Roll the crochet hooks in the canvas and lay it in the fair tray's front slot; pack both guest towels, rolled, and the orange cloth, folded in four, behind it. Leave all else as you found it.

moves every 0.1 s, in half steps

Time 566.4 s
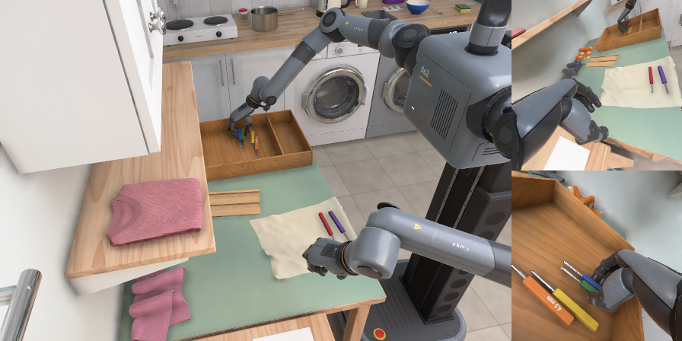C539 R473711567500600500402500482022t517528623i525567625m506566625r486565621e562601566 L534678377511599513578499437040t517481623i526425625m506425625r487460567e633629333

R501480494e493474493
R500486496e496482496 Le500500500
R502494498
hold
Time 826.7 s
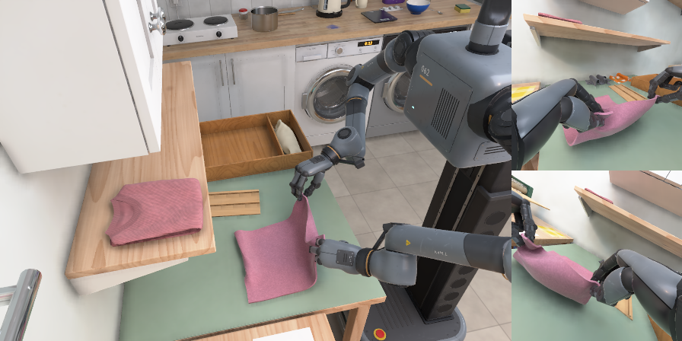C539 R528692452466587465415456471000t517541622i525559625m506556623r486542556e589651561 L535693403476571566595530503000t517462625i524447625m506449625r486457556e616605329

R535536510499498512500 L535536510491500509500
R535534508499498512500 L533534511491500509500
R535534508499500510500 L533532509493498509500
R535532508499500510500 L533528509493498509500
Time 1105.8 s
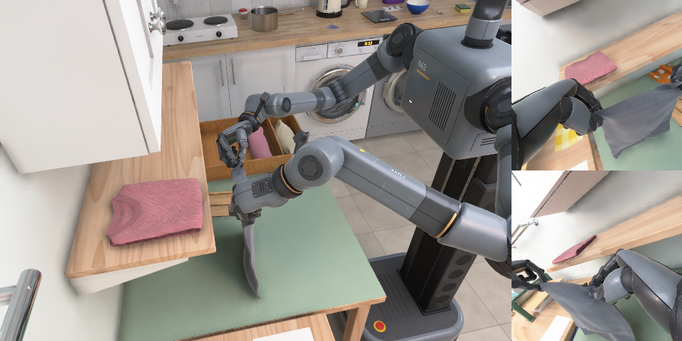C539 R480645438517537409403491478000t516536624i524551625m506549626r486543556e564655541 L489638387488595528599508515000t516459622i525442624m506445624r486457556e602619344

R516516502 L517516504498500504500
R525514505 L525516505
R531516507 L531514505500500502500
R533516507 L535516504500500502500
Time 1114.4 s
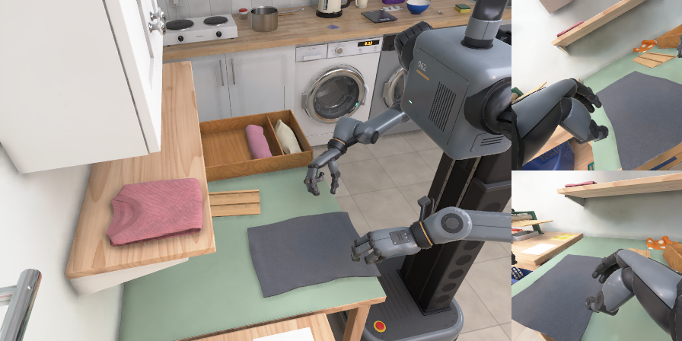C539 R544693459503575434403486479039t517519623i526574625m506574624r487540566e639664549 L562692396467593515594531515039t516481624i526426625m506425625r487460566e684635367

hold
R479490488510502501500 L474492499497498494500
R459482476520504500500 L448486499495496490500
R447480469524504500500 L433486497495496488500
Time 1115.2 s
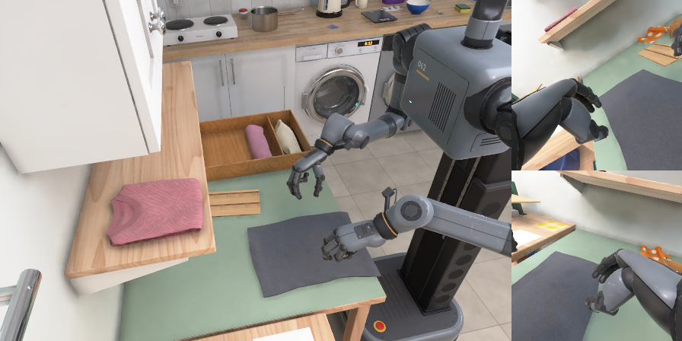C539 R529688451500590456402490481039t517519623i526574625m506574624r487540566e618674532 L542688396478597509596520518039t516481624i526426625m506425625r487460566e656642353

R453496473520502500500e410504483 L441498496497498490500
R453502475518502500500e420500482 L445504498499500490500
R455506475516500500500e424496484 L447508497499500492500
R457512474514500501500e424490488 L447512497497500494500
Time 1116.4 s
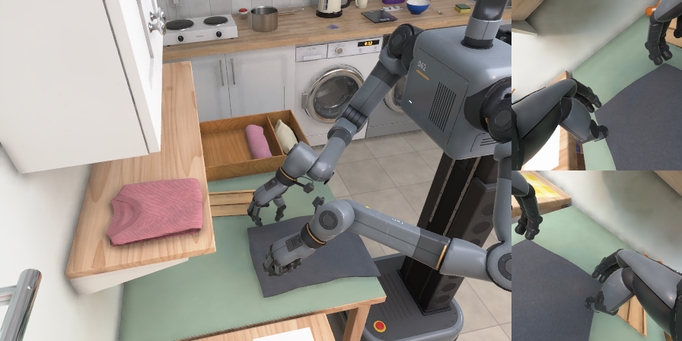C539 R498700435501600492402499481039t517519623i526574625m506574624r487540566e572665518 L508700393497600504598502519039t516481624i526426625m506425625r487460566e616651357

R474520485506500501500e468480485 L472520497500500498500
R481516490506500499500e471482491 L482516500500500498500
R487510493504500500500e477484494 L488510501
R494504497e490492497 L492504499
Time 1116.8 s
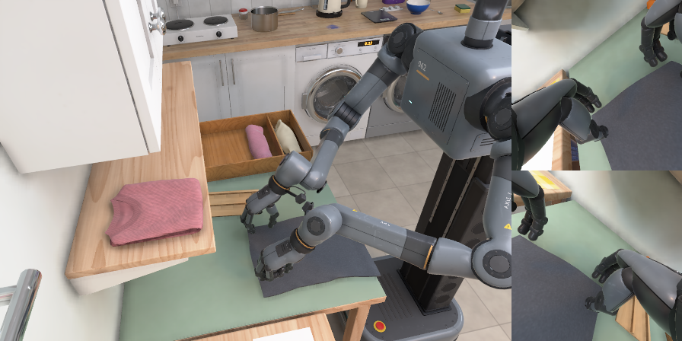C539 R494703433501600496402500481039t517519623i526574625m506574624r487540566e566661516 L503703393499600504598500519039t516481624i526426625m506425625r487460566e611652360

Re498498500
L502500500
hold
hold
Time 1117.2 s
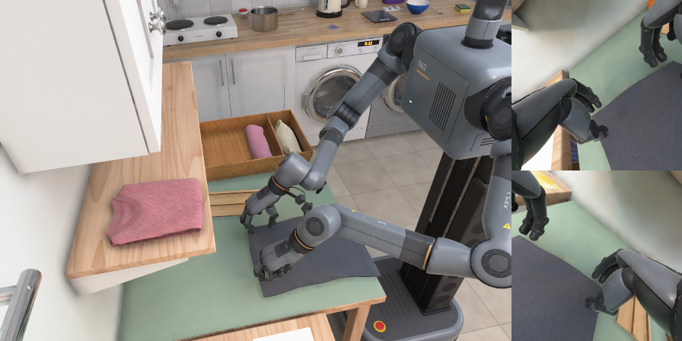C539 R494704433501600496402500481039t517519623i526574625m506574624r487540566e566661516 L503704393499600504598500519039t516481624i526426625m506425625r487460566e611652360

R500500500
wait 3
R500506500 L500504500
R498512500 L498510500
R496518498 L496518500500500498500
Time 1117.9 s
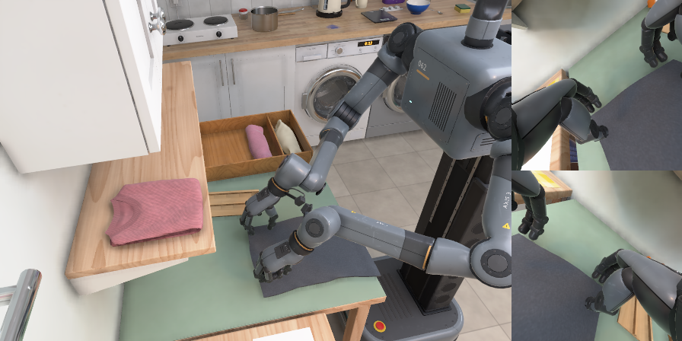C539 R493705433501600496402500481039t517519623i526574625m506574624r487540566e566661516 L502705393499600504598500519039t516481624i526426625m506425625r487460566e611652360

R496520498 L496522500
R496522500 L496524500
R496522500 L496524500
R496518500e494496501 L496518500
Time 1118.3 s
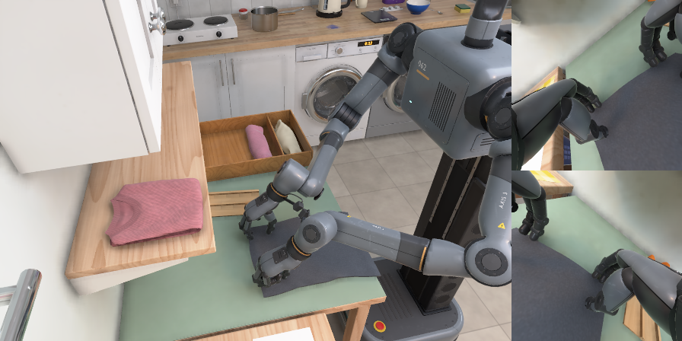C539 R492710432501600496402500481039t517519623i526574625m506574624r487540566e566661515 L501710393500600504598499519039t516481624i526426625m506425625r487460566e610653362

R498514500e490494503 L498512500
Re492496503 L498508500
hold
hold
hold
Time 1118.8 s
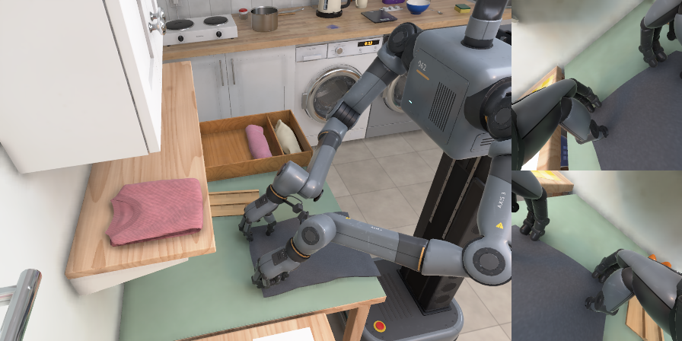C539 R492712432501600496402500481039t517519623i526574625m506574624r487540566e565661515 L501712393500600504598500519039t516481624i526426625m506425625r487460566e609654363

R500500500
R500502500500500502500
R500508500500500504500 L502508500498500502500
R502514500498500504500 L502514500498500504500
R502512500 L502512500498500504500
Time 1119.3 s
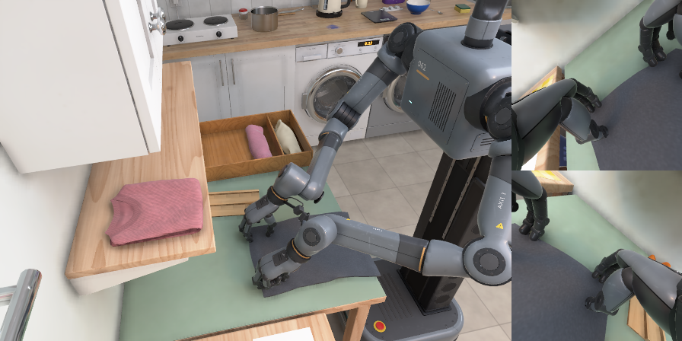C539 R492713432498600496402498481039t516519623i526574625m506574624r487540566e566661515 L501713393498600503598501519039t516481624i526426625m506426625r487460566e610655363

L502508500
Li500500499
Rt501501500i500498500m500499500 Lt501499500i500502499m500502500
Rt501506500i500497500m500498500
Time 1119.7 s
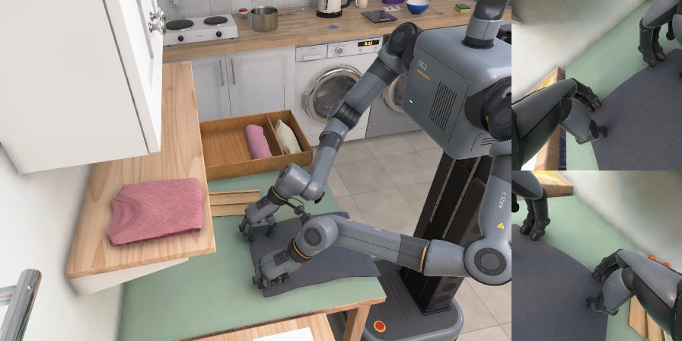C539 R492713432498600496402497481038t516519623i526574625m506574624r487540566e566661516 L501713393497600502598502519038t516480624i526426624m506426624r487460566e610655363

R500508502t502512498i500494499m500495499r500500497 Lt501498500i500501500m500501500
Rt502517497i499492498m500493498 Lt501493499i500502500m500502499r500500499
R498506502t501511498i500495499m500495499r500500497 L500506500t501489498i500503500m500504499r500500497
Rt500503500r500500497 Lt501489498i500504499m500504499
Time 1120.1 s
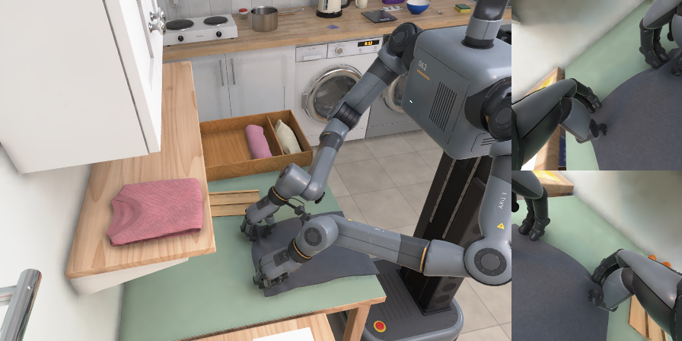C539 R492713432498600496402497481017t518533621i525567623m506568623r487540563e566661516 L501713393497600502598502519028t517474623i526429624m506429624r487460565e610655363

R500504500t500498501m500500501 Lt501491498i500504499m500504499r500500497
Rt500496501i500501501m500501501r500500499 Lt501494499i500504500m500503500r500500497
R502506502t499494501i500502501r500500503 L502504498t500495499i500503500m500503500r500500497
Rt499492502i500503501m500502501r500500505 L502504498t500492498i500505499m500505499r500500497
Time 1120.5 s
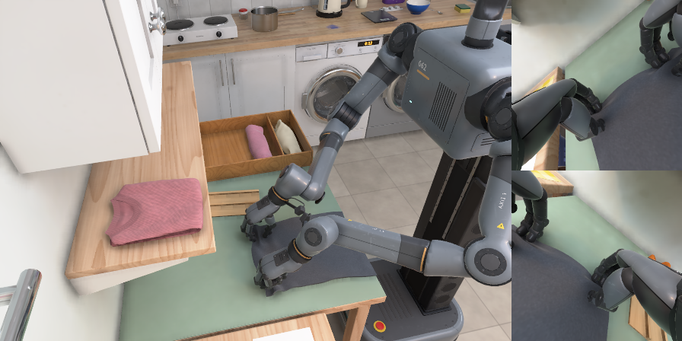C539 R492713432498600495402497481020t517530622i525567624m506568623r487540563e566661516 L501713393497600502598502519017t518466621i525433624m506433623r487460561e611655363

R502506502t499493502 L502506500t500496500i500503500m500503500r500500497
R502506502502500500500t499493502 L502506500t500500501
Rt500493501i500502500m500502501r500500501 Lt500504502i500500501r500499498
Rt500493501 Lm500500501
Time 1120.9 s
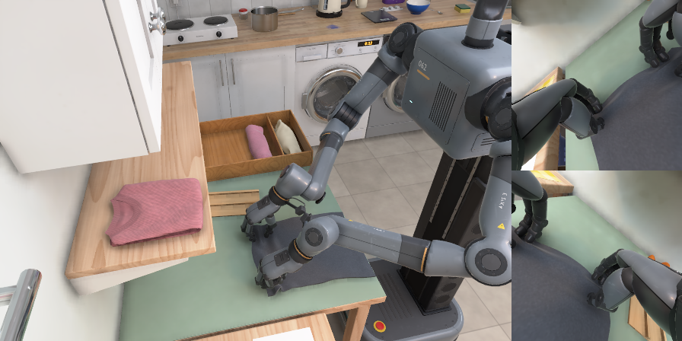C539 R493713432498600496402497481026t517526623i526570624m506569624r487540567e566661516 L502713393497600502598503519012t518464622i525435624m506435623r487459558e611655363

Rt500497501i500499500m500499501 Lt500504501r500499500
Rt500504500i500498500m500499500 L502508500t499505501i500499500m500499501r500500502
R502506502t501511498i500495499m500496499r500500497 Lt499507502i500498501m500498501r500501505
Rt501517495i499492498m500493497 Lt499508502m500497501r500502507
Rt501515496m500493498r500500497 Lt500506502i500500501m500499501r500500506
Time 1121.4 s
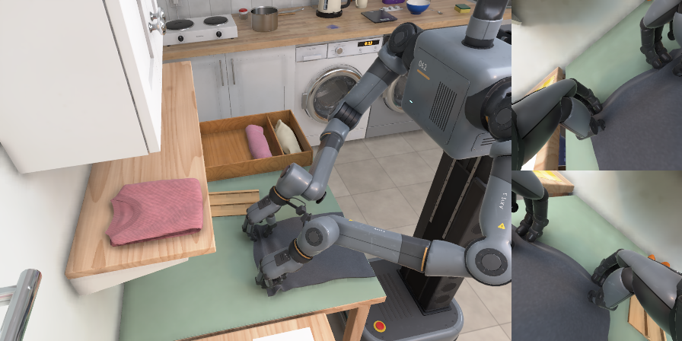C539 R493713432498600496402497481013t518535622i525565624m506565623r487540564e566661516 L502713393497600502598503519017t517468623i525434625m506435624r487460563e611655363

Rt501510497i500494499m500495499r500500497 L502508500t500506501r500500504
R500504500t500503500r500500497 L504506500
Rt500499501i500499501r500500497 Lt500506501i500499500
Rt500497502m500500501r500500497
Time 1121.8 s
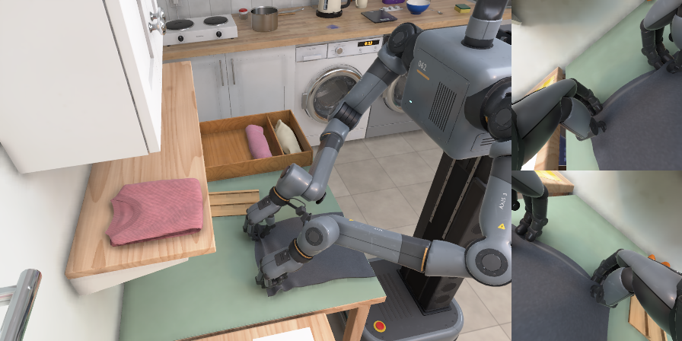C539 R493714432498600496402497481003t518542620i525561623m506561622r487540561e566662516 L502713393497600502598503519020t517471623i525434625m506434625r487460566e611655363

Rt500496501 Li500500499
R500506500t499496501m500501501r500501498 Lt500502500i500502499
Rt499495501i500501500r500500501 Lt500495499i500504499m500502499
R502506502t499493502i500502500m500502501r500500505 Lt501489497i499506499m500505498r500500497
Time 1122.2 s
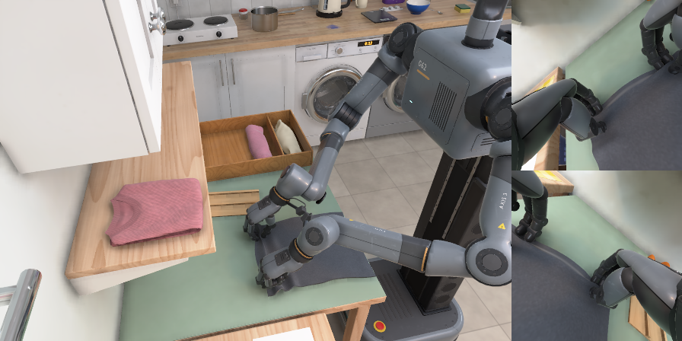C539 R493713432498600496402497481007t517538621i525561624m506561623r487540559e566662516 L502713393497600502598503519018t517470623i525437624m506435624r487460566e611655363

Rt499491503i500503501m500503502r500500507 Lt501483495i499508498m500508497
Rt500494502i500500501m500501501r500500506 L502506500t501486496i499507498r500500497
R500506502t500500501 Li500505499m500505499r500500497
R502506502t501506498i500497499m500497499r500500499 L502504500t501493498i500505499r500500497
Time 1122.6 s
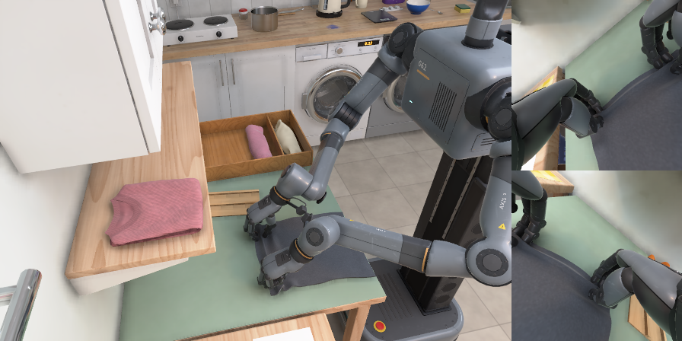C539 R493713432498600496402497481010t517535623i525562625m506562624r487540566e566662516 L502714393497600502598503519003t517460621i525441623m506440622r487460562e611655363

Rt500506498r500500497 Lm500504499r500500497
Rt500503499m500498500 Lt501494498r500500497
Rt500499501i500500501m500500501r500500497 L500506498t500497500i500503500m500502500
Rt500500501i500499500r500500497 Lr500499498
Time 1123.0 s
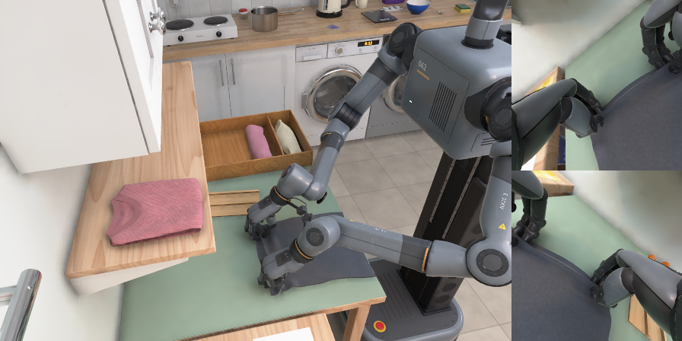C539 R494713433498600496402497481004t517539622i525560624m506560623r487540562e567662516 L502713393497600502598503519003t517461621i525442624m506441623r487460559e612655363

Rt501506498i500497499m500497499 L502506500t501493498i500506499m500504499
Rt501511496i499494498m500494498r500501498 Lt501490497i499507498m500506499r500499499
R502504500t501512496i499493498m500494498r500501498 L502508500t501489496i499508497m500507498r500499499
R502504502t501511496m500495498r500501497 L504506500t501488496r500499499
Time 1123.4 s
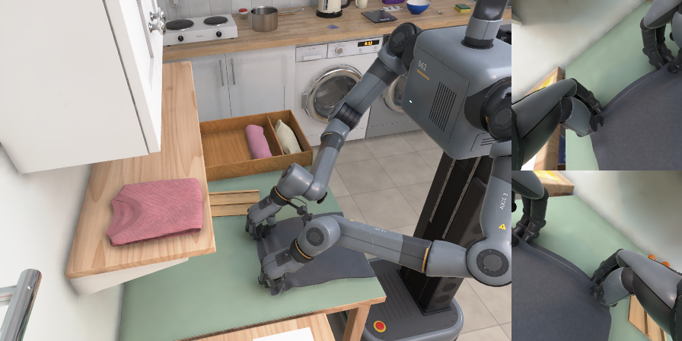C539 R494713433498600496402497481000t518541621i525559624m506557623r487541559e567662516 L502713393497600502598503519002t517460622i524442624m506442623r487458557e612655363

R502506502t501511496m500495498 Li499509497m500506497r500499499
R502506502t501511496r500501498 L504506500
Ri499493498
Rr500501499 Lm500507498
R502506502t501511496m500494498 Lt501488496
L504508500
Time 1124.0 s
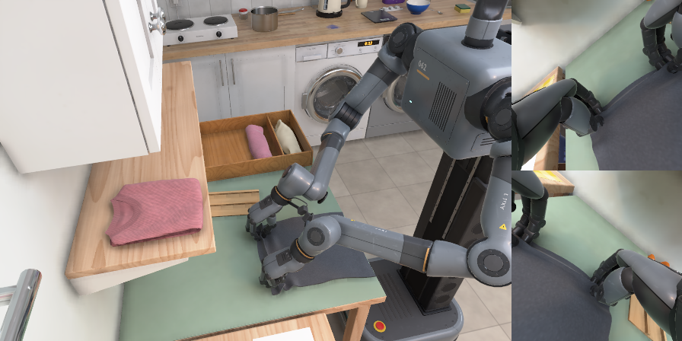C539 R494713433497600496402497481000t518542622i525559624m506557623r486543557e567662517 L503713393497600502598503519001t517460622i524442624m506443624r486458556e612655363

Rt501512496i499492498 L504506500t501487495
Li499510497m500507497
hold
Rt501513495i499491497m500493497
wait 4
R502506502
R502504502 L502504498
R500500502 L502500498
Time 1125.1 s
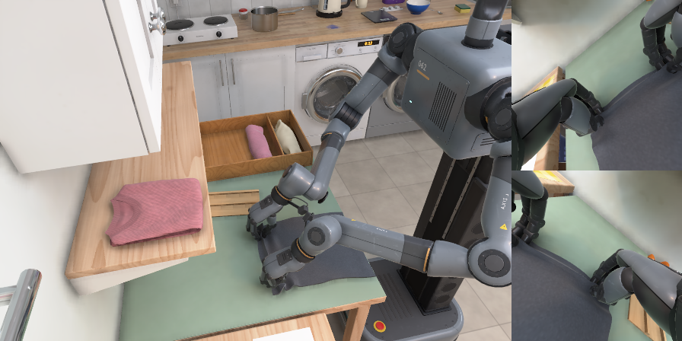C539 R495713433498600496402497481000t518542622i525559625m506557623r486543556e567662517 L503713393497600502598503519001t517460622i524442625m506443624r486458556e612655363

R500496502 L502496498t501486495
R500492500 L500490498500502500500
R500486500 L500486500m500507497
R500480502 L500480500i499510496
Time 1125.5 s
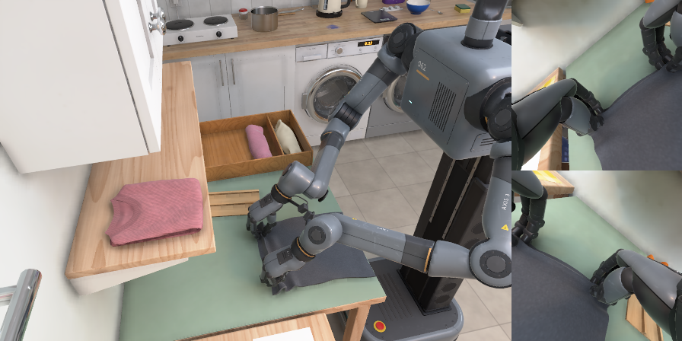C539 R495711433498600496402497481000t518542622i525559625m506557623r486543556e567662517 L503711393497600503598502518001t517460622i524442625m506443624r486458556e613655362

R500476502 L500476500
R500474500 L500474500
R500474500 L500472500500500502500
R502470502500500502500 L500470498
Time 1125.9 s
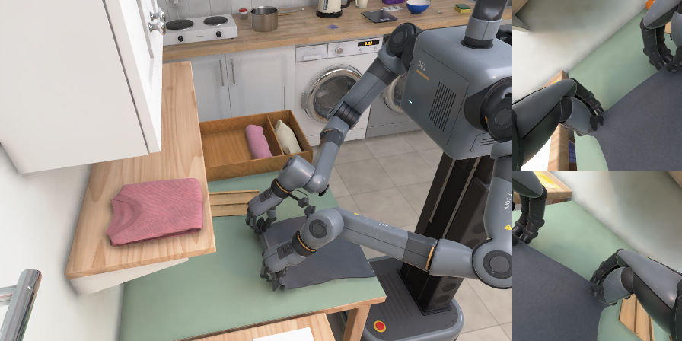C539 R495705433498600496402497481000t518542622i525559625m506557623r486543556e566662517 L503705393496600503598503518001t517460622i524442625m506443624r486458556e613653361

R502466502 L502468500
R504464502498500502500 L504464500500500502500
R504462502 L506460501
R506460501500502502500 L506458501500500502500
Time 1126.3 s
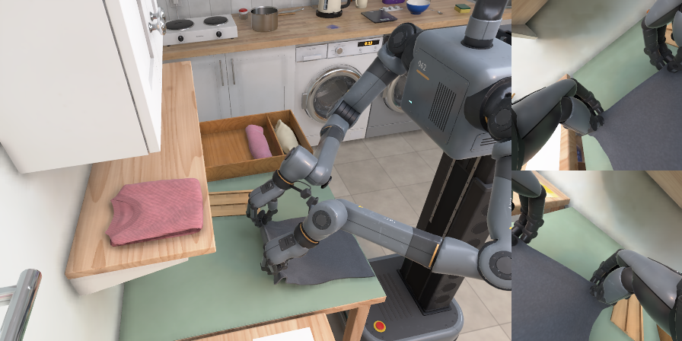C539 R496697433496600495402495481000t518542622i525559625m506557623r486543556e566661519 L504697393495600503598505518001t517460622i524442625m506443624r486458556e614652359

R508456501 L506456501
R508454501500500502500e491492507 L508454499498500502500
R506454503 L506452499
R506452503500500502500 L506454501e498482484
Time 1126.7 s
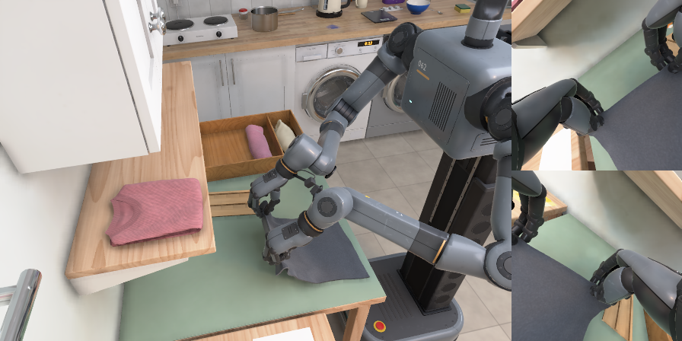C539 R497687433495600495402494482000t518542622i525559625m506557623r486543556e564660520 L506687394493600502598506518001t517460622i524442625m506443624r486458556e614649356

R506452501 L506454501500500502500
R506454501500500502500 L506452499
R506454501 L506454499500500502500
R504454502500500502500 L502456500
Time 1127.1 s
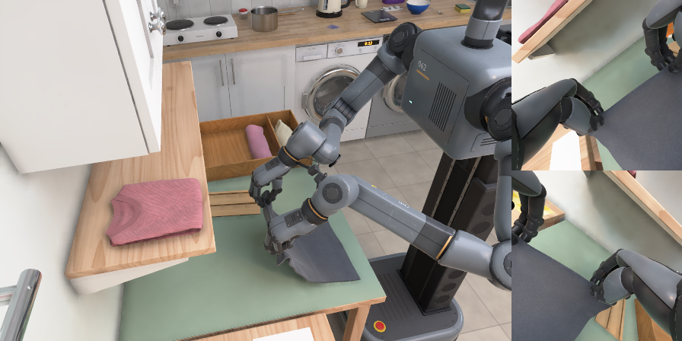C539 R499677434493600495402492482000t518542622i525559625m506557623r486543556e563659519 L507677394492600502598508518001t517460622i524442625m506443624r486458556e614646354

R502458500 L502458500
R500460500500500502500 L500458500498500502500
R500460500 L500460500
R500458500498500502500 L500460500
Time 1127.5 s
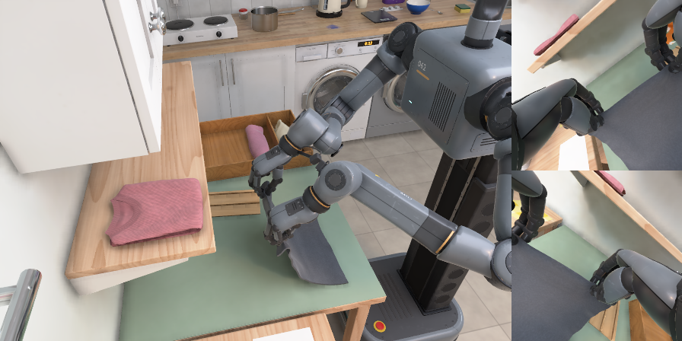C539 R499667433492600495402491482000t518542622i525559625m506557623r486543556e561657517 L507667394490600502598509518001t517460622i524442625m506443624r486458556e612644352

R500460502 L500460500500500502500
R500460502500500502500e484486498 L500460500
R500460500 L500462500
R500462500500500502500 L500464500498500502500
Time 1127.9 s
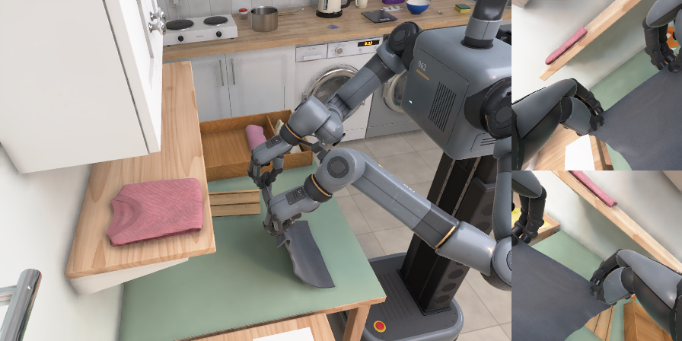C539 R499659434490599495402490482000t518542622i525559625m506557623r486543556e558655516 L507659394489599502598510518001t517460622i524442625m506443624r486458556e610641351

R500460500 L500460500
R500460500500500502500 L500460500e491482491
R500460500 L500462500500500502500
R500462500500500502500 L500464498
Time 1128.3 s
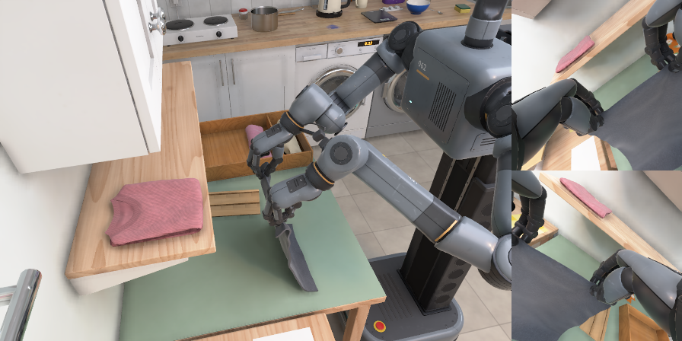C539 R498650434489599495402488482000t518542622i525559625m506557623r486543556e555652514 L507650394487599501598512518001t517460622i524442625m506443624r486458556e608638350

R500462500 L500464498
R500466500 L498466500
R500470502498500502500 L500472500500500502500
R500476502 L500476500
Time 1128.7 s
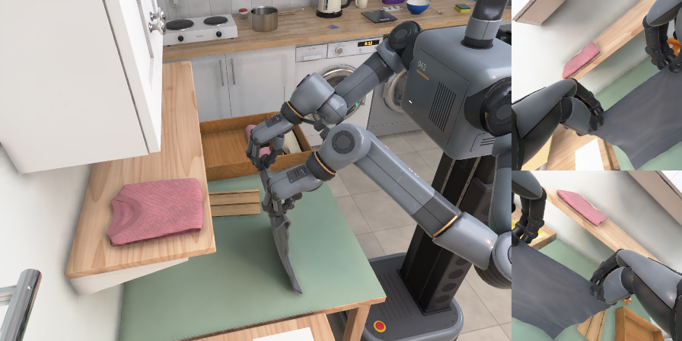C539 R498643434488599494403487482000t518542622i525559625m506557623r486543556e553650512 L506644394487599502597513518001t517460622i524442625m506443624r486458556e606636350

R500480500 L500480500
R500486500 L498486500
R500490500 L498490498
R500494500
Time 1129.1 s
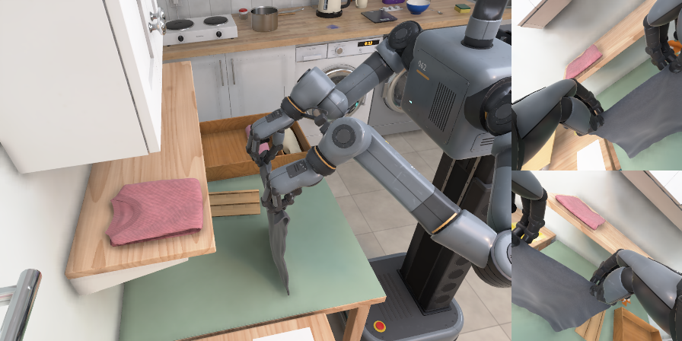C539 R498640433488599494403487482000t518542622i525559625m506557623r486543556e552649511 L506641393487599502597513518001t517460622i524442625m506443624r486458556e605635350

hold
hold
hold
R500500502
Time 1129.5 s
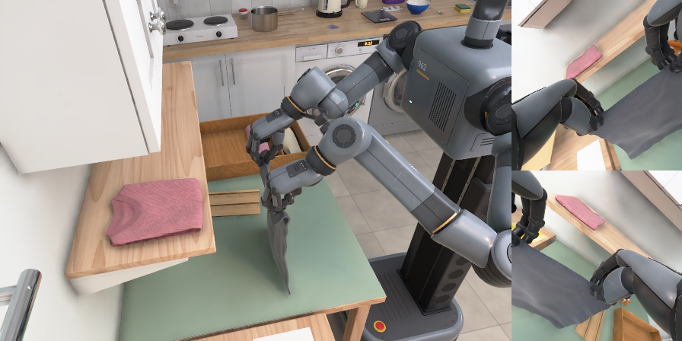C539 R499640433488599494403487482000t518542622i525559625m506557623r486543556e552648511 L506641393486599502597513518001t517460622i524442625m506443624r486458556e605635350

hold
R500498502
hold
hold
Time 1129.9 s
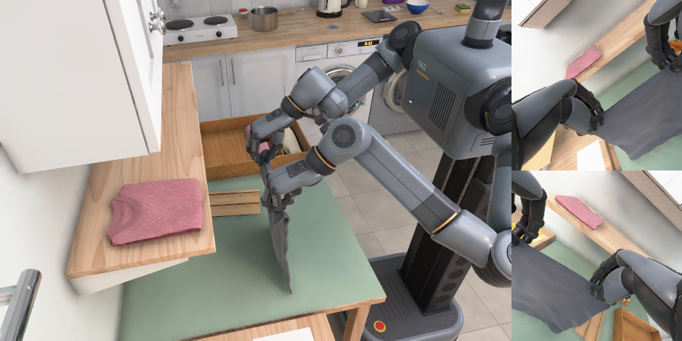C539 R499640434488599494403487482000t518542622i525559625m506557623r486543556e552648511 L506641393486599502597513518001t517460622i524442625m506443624r486458556e605635350

R500500502
hold
hold
hold
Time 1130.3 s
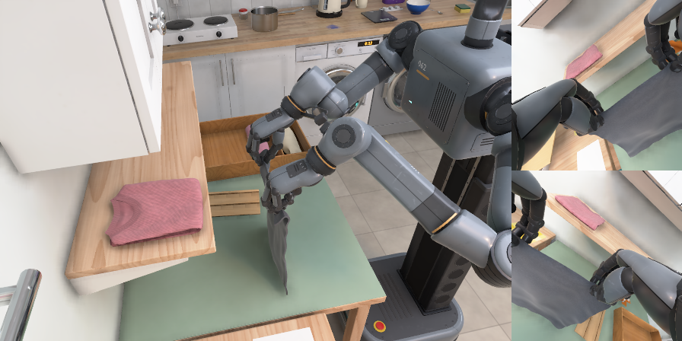C539 R499640434488599494403487482000t518542622i525559625m506557623r486543556e552648511 L506641393486599502597513518001t517460622i524442625m506443624r486458556e605635350

hold
hold
hold
hold
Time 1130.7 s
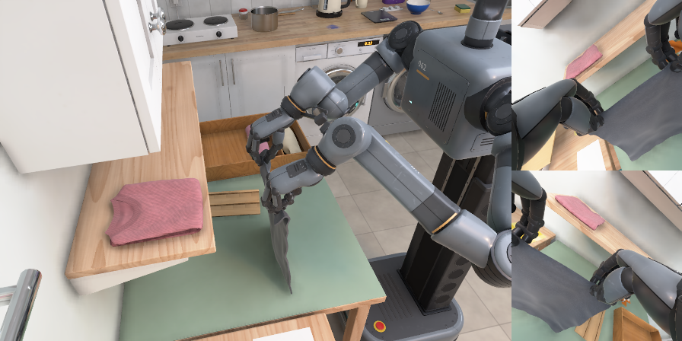C539 R499640434488599494403487482000t518542622i525559625m506557623r486543556e552648511 L506641393486599502597513518001t517460622i524442625m506443624r486458556e605635350

hold
hold
hold
hold
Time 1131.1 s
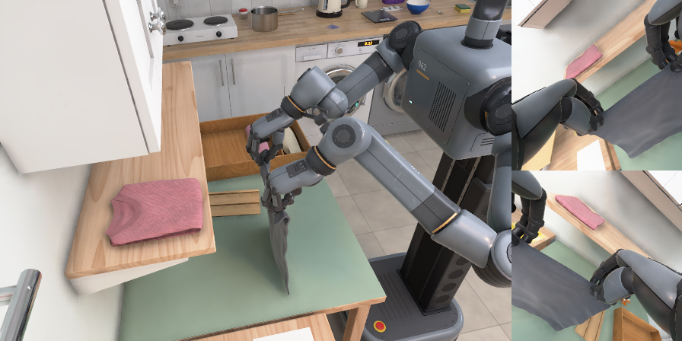C539 R499640434488599494403487482000t518542622i525559625m506557623r486543556e552648511 L506641393486599502597513518001t517460622i524442625m506443624r486458556e605635350

hold
hold
hold
hold
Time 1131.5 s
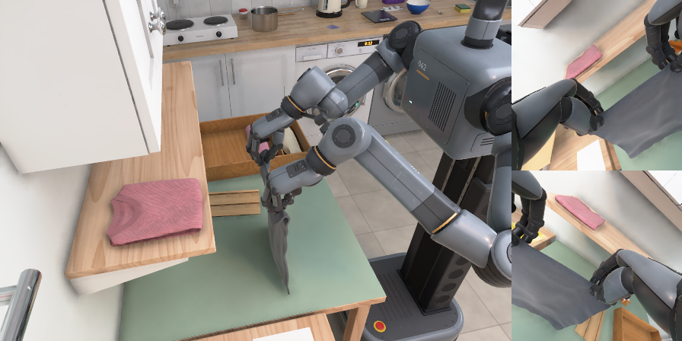C539 R499640434488599494403487482000t518542622i525559625m506557623r486543556e552648511 L506641393486599502597513518001t517460622i524442625m506443624r486458556e605635350

hold
hold
hold
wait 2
R498498500 L498498500
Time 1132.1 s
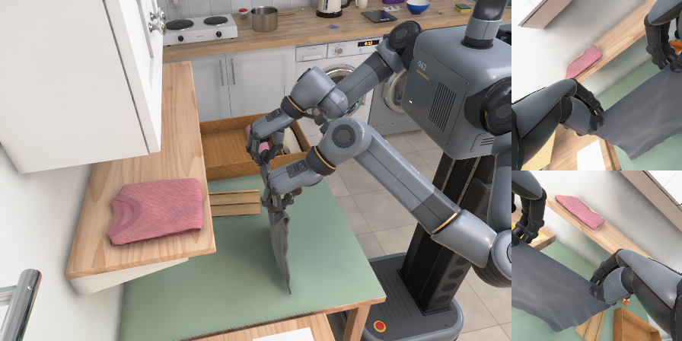C539 R498640434488599494403487482000t518542622i525559625m506557623r486543556e552648511 L506641393486599502597513518001t517460622i524442625m506443624r486458556e605635350

R496496498 L496494500
R492494499 L494492499498500500500
R490492499 L490490499
R488492499 L488490499
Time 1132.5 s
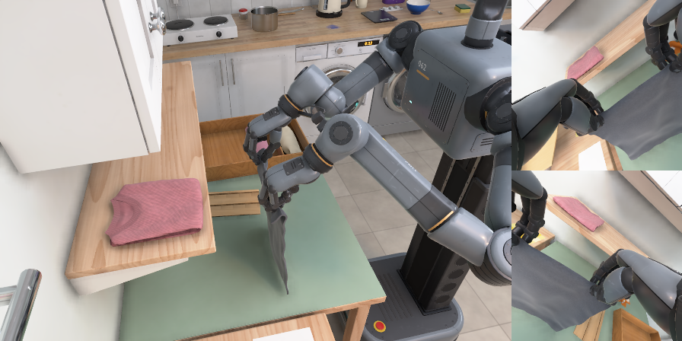C539 R497639433488599494403487482000t518542622i525559625m506557623r486543556e551647510 L504639393486599501597513518001t517460622i524442625m506443624r486458556e603634350

R488492497 L488492499
R488494497 L490492499500500502500
R490494497500498502500 L490494499
R492496499 L492496499
